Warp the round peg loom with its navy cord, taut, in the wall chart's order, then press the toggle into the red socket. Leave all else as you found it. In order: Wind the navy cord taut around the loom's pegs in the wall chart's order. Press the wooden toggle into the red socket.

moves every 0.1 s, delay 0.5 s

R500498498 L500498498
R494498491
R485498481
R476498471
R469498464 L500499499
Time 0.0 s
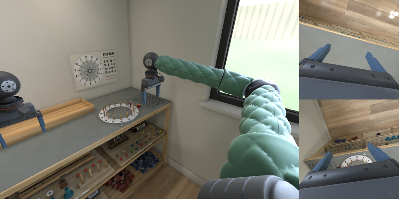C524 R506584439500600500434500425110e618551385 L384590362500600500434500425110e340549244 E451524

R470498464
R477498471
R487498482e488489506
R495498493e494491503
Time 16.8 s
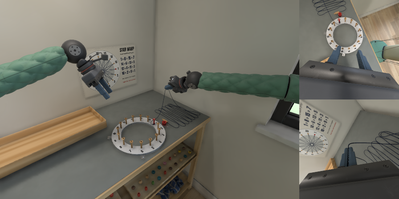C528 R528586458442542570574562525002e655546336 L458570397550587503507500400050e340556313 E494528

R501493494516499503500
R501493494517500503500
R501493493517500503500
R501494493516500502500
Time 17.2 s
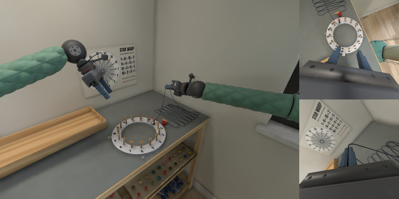C528 R528583454437520575570556544002e660566332 L458570397550587503507500400050e340556313 E494528

R501493494516500502500
R501493494516501502500
R501494494516502503500
R501493493517502503500
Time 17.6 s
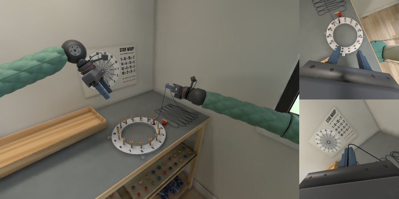C528 R528581452435500576568547557002e659589327 L458570397550587503507500400050e340556313 E494528

R501494494518503502500
R501493494520505502500
R500493495521506501500
R500494495522507501500
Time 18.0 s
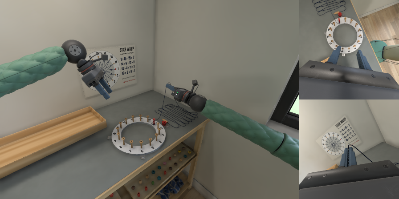C528 R529578449436481575567534566002e653613322 L458570397550587503507500400050e340556313 E494528

R501493495522507502500e415566485
R501494495522508502500e415553487
R501493494521509502528e422539491
R501497496514507502500e447523495
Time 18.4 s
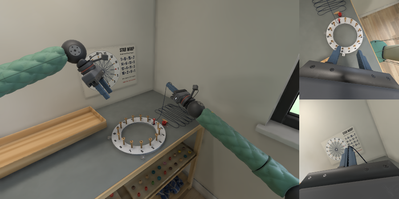C528 R529575447441460570571516569002e634642315 L458570397550587503507500400050e340556313 E494528

R501498498
hold
hold
hold
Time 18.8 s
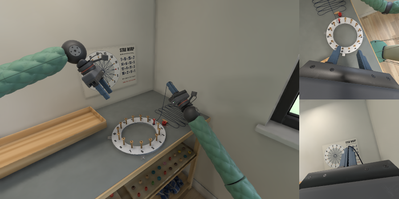C528 R530573445449438559578495562002e603664309 L458570397550586503507500400050e341556313 E494528

hold
hold
hold
hold
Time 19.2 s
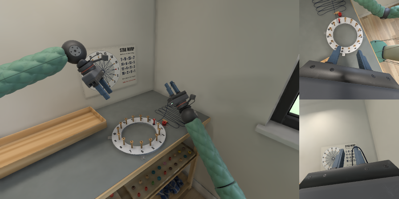C528 R530573445451435558580493560030e598666309 L458570397550587503507500400050e341556313 E494528

hold
R502499499
R503499499
R504499499
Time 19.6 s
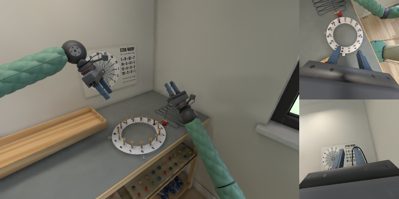C528 R530573445451435558580493560030e598666309 L458570397550586503507500400050e341556313 E494528

hold
hold
hold
hold
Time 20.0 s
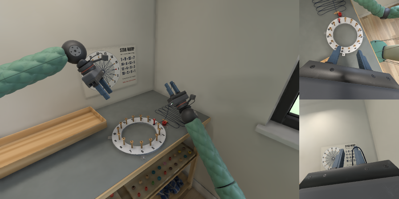C528 R530573445451435558580493560030e598666309 L458570397550586503507500400050e341556313 E494528

hold
hold
R504487504495491509540
R507475509490483517540
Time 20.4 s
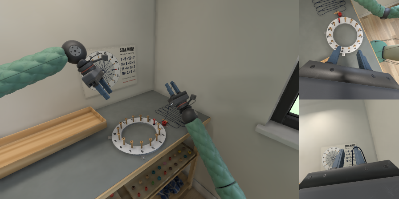C528 R530573445451435558580493560030e598666309 L458570397550586503507500400050e341556313 E494528

R509467511487478521540
R510465512485475523540 L503498500
R512463511485476521536 L512496505
R514461510485479520500 L523494511500501500500
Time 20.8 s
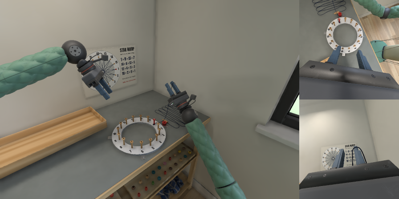C528 R531571446451434557576499564030e599665310 L458570397550586503507500400050e341556313 E494528

R519457509485484517500 L536491518
R522453508485488514500 L545489523501501501500
R524451508485489513500e512482513 L552487526501502501500e547492541
R524452507485490514500e520469520 L554486528500502500500e551491540
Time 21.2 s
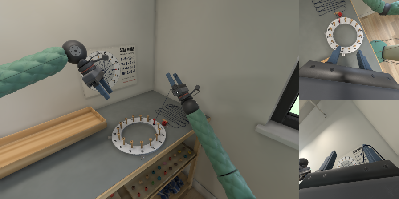C528 R535557451454430555545535582100e605656320 L460570398550586503507500400050e343556315 E494528

R527445508483489516500 L553486529e555492539
R529438509482488518500 L554486529501501500500e555492535
R524446507485490516500 L554486528501502500500e558492533
R520455506487492514500 L552487528e558492529
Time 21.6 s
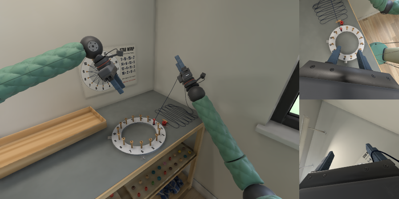C528 R542539455457433560518559579100e611646327 L477566408549587502504500400050e357553329 E494528

R516462504489494511500 L552488529501501499500e564493529
R511471503492496508500 L552486529501501499500e565492525
R507481502496498505500 L551487528501501500500e567492521
R504486500 L549487526501501500500e568492518
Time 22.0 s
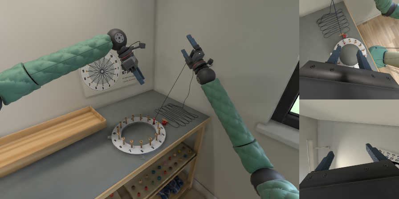C528 R553517459462438569490577563100e619631335 L500560421549587500502499400050e379547343 E494527

R502491500 L541491521501501500500e558495512
R501490499 L533497516501501499500e549499509
R500491499 L524507510
R500491500 L518516504
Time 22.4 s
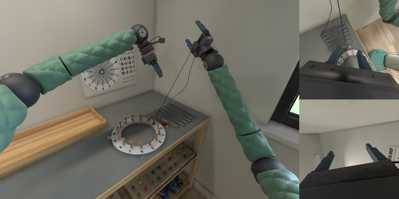C528 R559505461465442574475582552100e619624340 L524556434550587499499499400050e405542353 E494527

R501492501 L513519501
R502492501 L511518499501500500490
R502493500 L506509498
R502492499 L502502498500500500460
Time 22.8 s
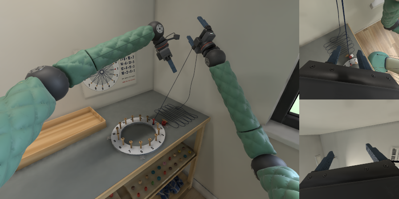C528 R560502461466442574475582552100e619621341 L539556442550587498497499400050e423540357 E494528

R502492499 L498498499500500500460
R501493500
R500494500
R499495499
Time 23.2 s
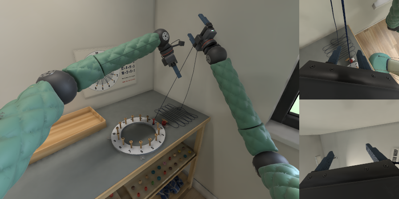C528 R561500462465442574475582552100e621619342 L544563442550587499497500400040e426544358 E494528

R499496499
hold
hold
hold
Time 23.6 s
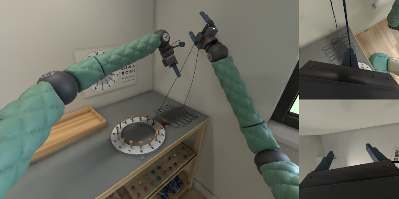C528 R562497463466442574475582552100e622616342 L544563442550587499497500400001e427544358 E494528

hold
L499498498
R497498498 L498498497
R496497498 L497497497
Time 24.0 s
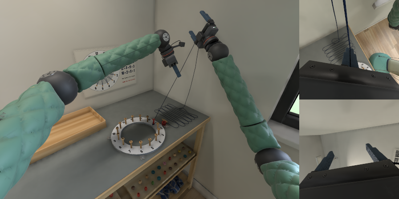C528 R562497463465442574475582552100e622616343 L544563442550587499497500400001e427544358 E494528

hold
hold
R499498498
hold
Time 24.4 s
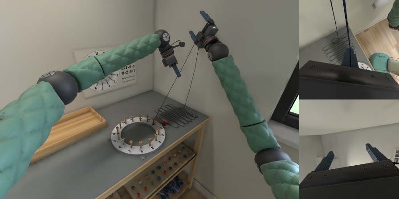C528 R562497463465442574475582552100e622616343 L544563442550587499497500400001e426544358 E494528

hold
hold
hold
hold
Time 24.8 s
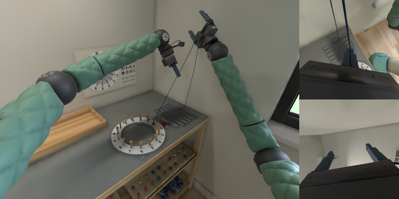C528 R562496463465442574475582552100e622616343 L544563442550587499497500400001e426544358 E494528

hold
hold
hold
hold
hold
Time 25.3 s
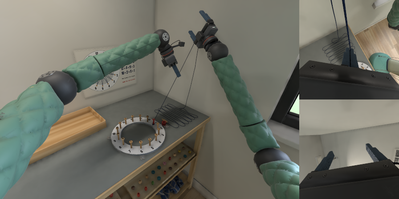C528 R562496463465442574475582552100e622616343 L544563442550587499497500400001e426544358 E494528

R499497497 L484495502500498500500
R499495497 L468492505500497500500e485501497
R499493496500499499500 L451492507500496499500e475501497
R499492495 L442493507500495500500e468504494
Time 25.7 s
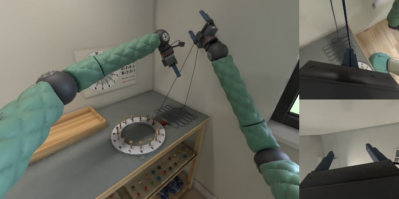C528 R562496463465442574475582552100e622616343 L544563442550587499497500400001e426544358 E494528

R501491494500500500500 L437496508500494500500e466507493
R502490493 L436497508500494500500e465506491
R502491494 L441501506500495500500e470508492
R502490494 L451502502500496500500e476509493
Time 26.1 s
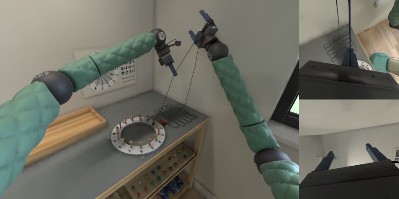C528 R561496462465443574475582552100e623615343 L535561444550587500501500400001e416543356 E494528

R502490493 L462502493e477509492
R502490493 L470499482
R501489493 L474496466500501500500
R501490493 L473497453500502500500
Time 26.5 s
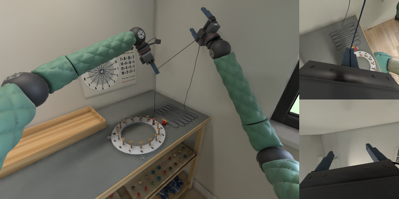C528 R563492460465443574475582552100e625613343 L508560448550587505510500400001e398544351 E494528

R500489493 L471500445500503500500e457510477
R501489493 L471504440499504500500e458511475
R501490493e504493501 L473511438499504500500e458515472
R501491494 L477517440499504500500e461518472
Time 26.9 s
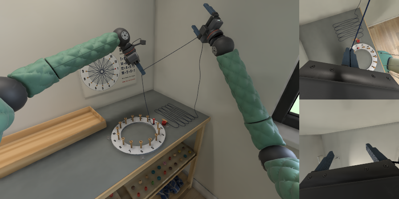C528 R564489458465443574475582552100e626612343 L493561443550587506512500401001e382547345 E494528

R500492492 L481523441499504500500e465520473
R497496491 L483531441499505500500e468523472
R493498489 L486536445499505500500e472523473
R489500485 L490539448499504500500e475523474
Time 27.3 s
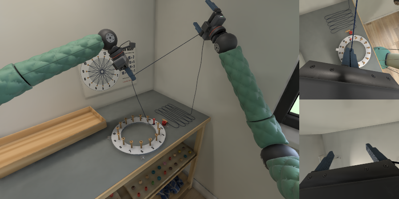C528 R565484456465443574475582552100e628609343 L481562419550587505508501400001e361550332 E494528

R485506481 L494543451499504500500e480525477
R482511479 L497546456499504500500e484526480
R481513480 L501542469500504500500e493522489
R482514480 L503539481e497520494
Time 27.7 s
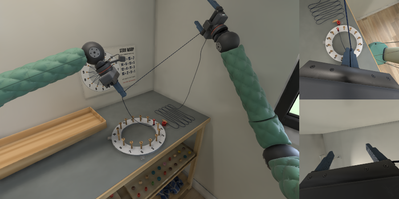C528 R565483453465443574475582552100e628610343 L473574394550587502502501400001e345558319 E494528

R485514482 L506540491e503521500
R487513483 L507541497500501500500e506522503
R488512485 L506538499e506521503
R490510488 L502531502e506517503
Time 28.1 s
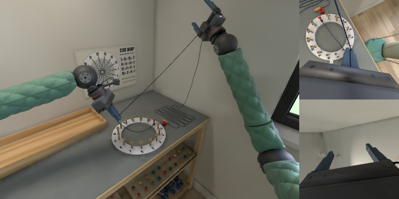C528 R559487445465443574475582551100e623619342 L471594375550587499497500400001e338568309 E494528

R491506489 L493520509500498500500e501511499
R492503492 L484509516500497500500
R494498495 L477501522500496500500
R498494498 L477498525500496500500
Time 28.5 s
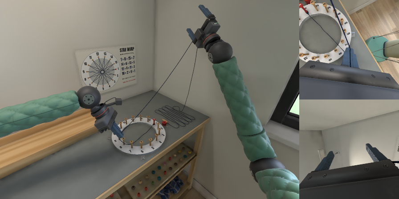C528 R552494438465443574475582551100e617627340 L473612372550587497494500400001e338575308 E494528

R504488500 L488494525500497500500
R509483502 L502490524500498500500
R516479503 L517489522
R520476503 L528491518e525499529
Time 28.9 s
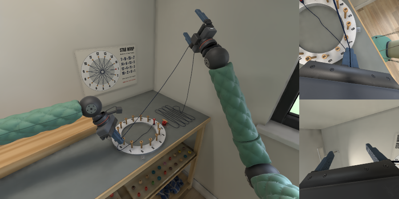C528 R548497435465443574475582552100e614630339 L469620377550587499497500400001e337577306 E494528

R521475502 L535495510501501500500e527501529
R521473501 L537498503501502500500e527503527
R518477500 L535501500500502500500e525504524
R515478498 L533502500500502500500e526506523
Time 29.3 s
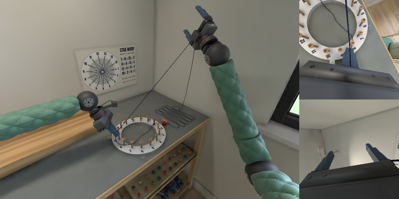C528 R550491436465443574475582552100e618624341 L466617388550586500501500400001e341577311 E494528

R511483498 L530502500501502500500e524507520
R508485497 L525501499501502500500
R503492498 L513499499
L506496500
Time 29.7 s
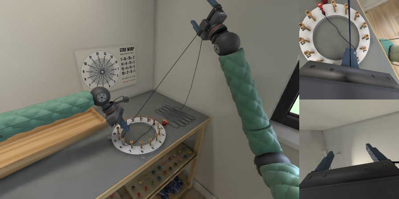C528 R559481437465443574475582552100e625614343 L480616392550587499499500400001e351577321 E494528

R500498498
hold
hold
hold
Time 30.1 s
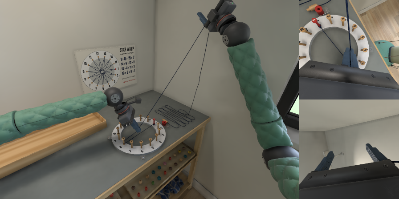C528 R563475437465443574475582552100e629609343 L491618392549587498496500400000e357578327 E494528

R502499499
R503500499
R504500499
hold
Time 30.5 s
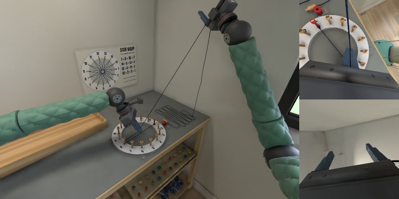C528 R564475437465443574475582552100e630609343 L492618392549587498496500400000e358577327 E494528

hold
hold
hold
hold
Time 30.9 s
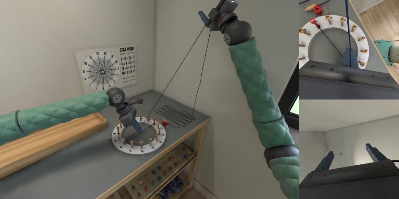C528 R564475437465443574475582552100e630609342 L492618392549587498496499400000e358577327 E494528

hold
hold
hold
hold
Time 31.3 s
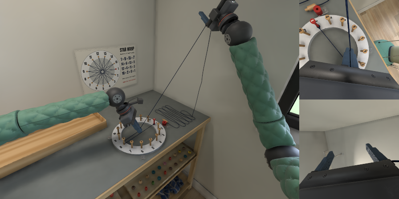C528 R564475437465443574475582552100e630609342 L492618392549587498496499400000e358577327 E494528

hold
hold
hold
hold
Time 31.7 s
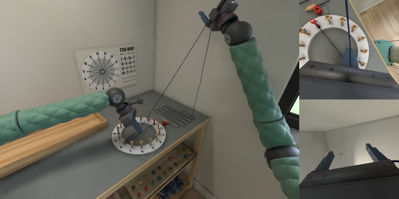C528 R564475437465443574475582552100e630609342 L492618392549587498496499400000e358577327 E494528

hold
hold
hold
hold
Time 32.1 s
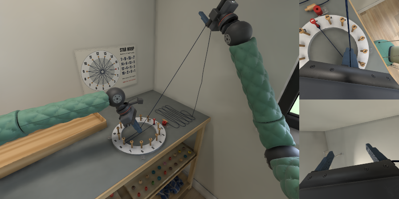C528 R564475437465443574475582552100e630609342 L492618392549587498496499400000e358577328 E494528

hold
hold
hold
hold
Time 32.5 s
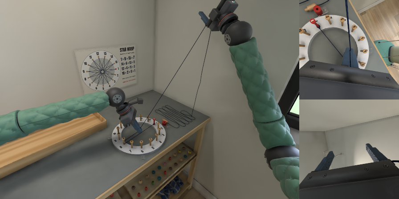C528 R564475437465443574475582552100e630609342 L492618392549587498496499400000e358577328 E494528

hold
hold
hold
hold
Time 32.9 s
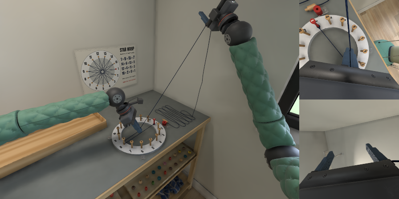C528 R564475437465443574475582552100e630609342 L492618392549587498496499400000e358577327 E494528

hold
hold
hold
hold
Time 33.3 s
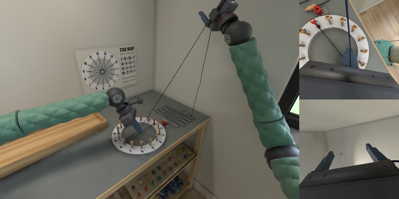C528 R564475437465443574475582552100e630609342 L492618392549587498496499400000e358577327 E494528

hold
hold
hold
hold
